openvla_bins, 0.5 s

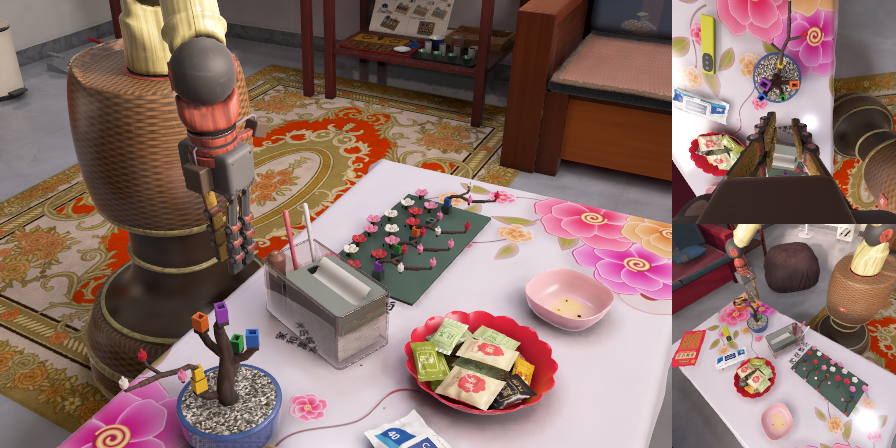R -152 39 1023, 4 81 59, -82 -31 48, 24. Base. Camera 855, -1 -86 -51

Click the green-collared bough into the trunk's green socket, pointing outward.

183 85 194 126 70 93 47 128 128 128
